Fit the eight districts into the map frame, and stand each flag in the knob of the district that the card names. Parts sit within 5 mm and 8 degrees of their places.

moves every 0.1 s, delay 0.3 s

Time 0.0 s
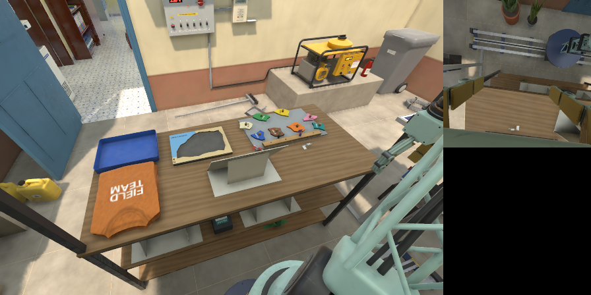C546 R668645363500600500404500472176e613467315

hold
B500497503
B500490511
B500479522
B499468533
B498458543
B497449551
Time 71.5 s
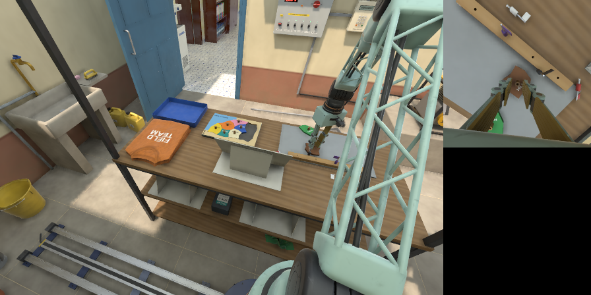C546 R636694442500600500402500480032e605514378

R500500500
hold
R500500500500500500468
hold
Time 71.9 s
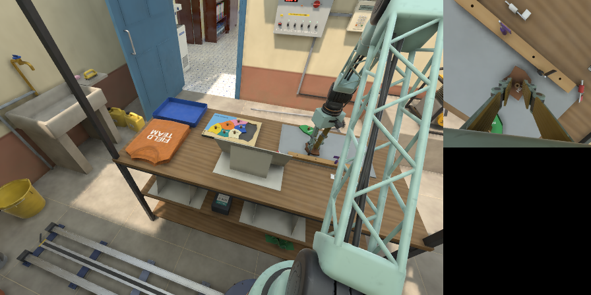C546 R636696442500600500402500480032e605516379

hold
hold
hold
hold
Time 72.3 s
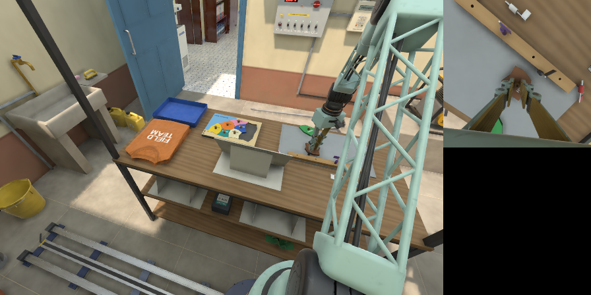C546 R636696442500600500402500480019e605516379

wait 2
R499490500
R496480501500501500500
R482472505500506500500
R466473510500512500500
R454478513499519500500
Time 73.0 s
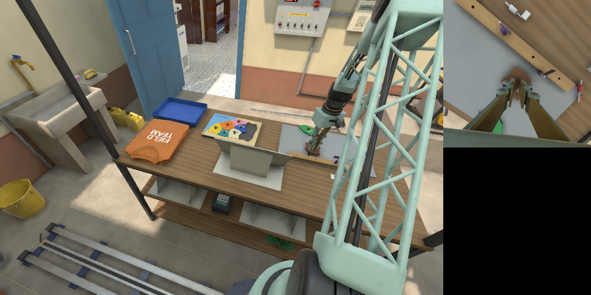C546 R636694442500600500402500480014e605516379

R449483513499524500500
R448490514499527501500
R448492515500528502500
R448494515500528502500
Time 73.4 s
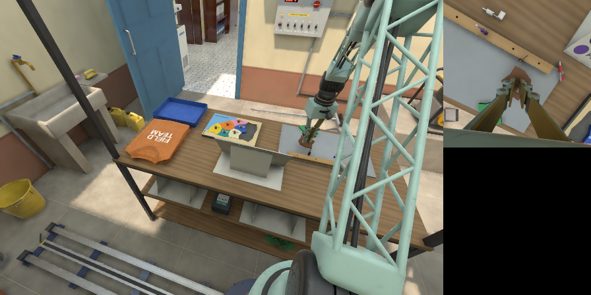C546 R622683447501600500400501501014e595507377

R447497514500527502500
R446498514501527501500
R447499515501527501500
R447500515501528501500
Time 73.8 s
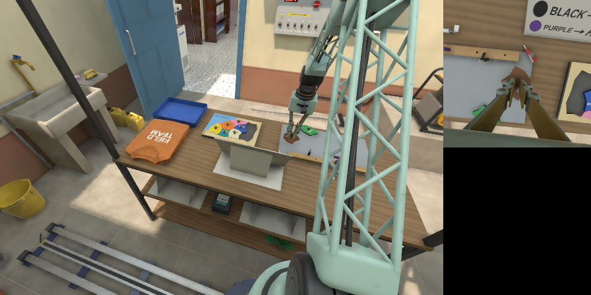C546 R600680453501600499409501541014e581505380

R447502515500528501500
R447503514500527501500
R447504514501527501500
R447505515501527502500
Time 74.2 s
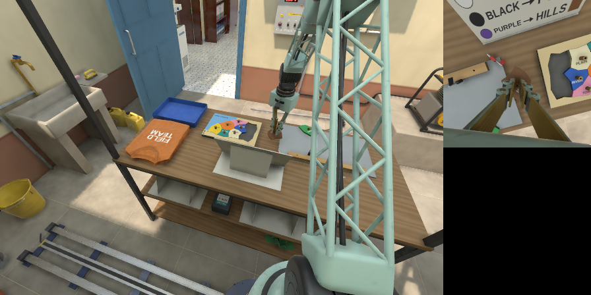C546 R578680459501600500432501574014e566505383

R448507514501526502500
R453510513501520501500
R460512511501513501500
R473512508501506501500
